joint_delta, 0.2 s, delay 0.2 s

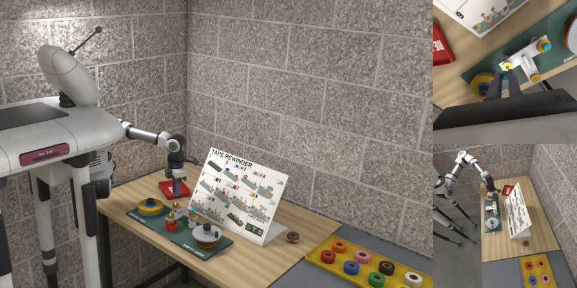R joints -65 105 88 127 77 82 -43, 623 -1 134, 0 -1 -100, -31 -95 0, 14. Torso joints 642. Base. Camera -472 -1221 996, 69 63 -36, 68 -73 3

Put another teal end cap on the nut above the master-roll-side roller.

R501501499510500498489486
